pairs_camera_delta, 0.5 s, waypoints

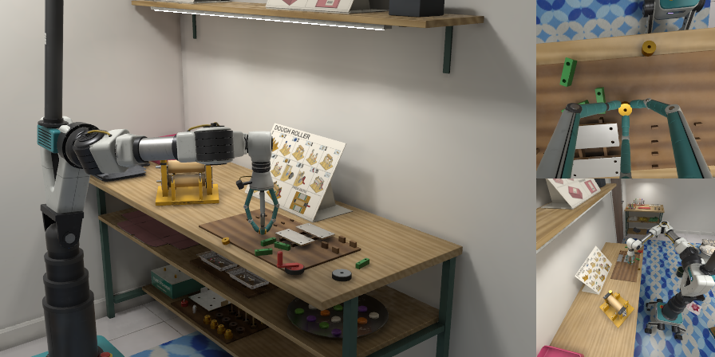R -19 167 2252, 1 96 30, -6 -30 95, 20, tips 0 -16 198, 14 8 199, -15 9 199. Base. Camera 1663, -1 -96 -29

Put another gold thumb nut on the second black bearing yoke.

position x=-1 y=-14 z=-5 rotation rx=-0.1 ry=+0.0 rz=+0.1 grip=-15 thumb thumb_x=+0 thumb_y=+7 thumb_z=-2 index index_x=-10 index_y=-6 index_z=-4 middle middle_x=+11 middle_y=-6 middle_z=-4 | base forward=+0 left=+0 turn_left=+0.0
